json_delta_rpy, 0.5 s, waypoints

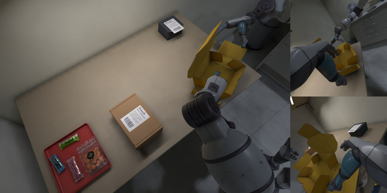R 733 -358 95, -3 88 -48, 100 2 -3, 119, tips 21 -25 146, 30 140 147, 6 141 148. L 748 41 163, -4 -31 -95, 9 94 -32, 101, tips 21 3 153, 30 -118 155, 6 -118 154. Base. Camera 846 435 776, 22 -40 -89, -91 -41 -4

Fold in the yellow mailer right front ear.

{"right": {"position": {"x": 12.7, "y": -10.3, "z": 10.2}, "rotation": {"roll": 2.7, "pitch": 1.7, "yaw": -1.7}, "thumb": {"thumb_x": 0.0, "thumb_y": 10.5, "thumb_z": 6.3}, "index": {"index_x": 0.0, "index_y": -9.2, "index_z": 6.4}, "middle": {"middle_x": 0.0, "middle_y": -10.8, "middle_z": 6.4}}, "left": {"position": {"x": -20.2, "y": -65.7, "z": 6.4}, "rotation": {"roll": 7.0, "pitch": 11.4, "yaw": 8.3}, "grip": 0.71, "thumb": {"thumb_x": 0.1, "thumb_y": -9.5, "thumb_z": 0.0}, "index": {"index_x": 0.0, "index_y": 8.5, "index_z": 0.0}, "middle": {"middle_x": 0.0, "middle_y": 10.6, "middle_z": 0.0}}, "base": {"forward": 0.0, "left": -0.1, "turn_left": 0.0}}
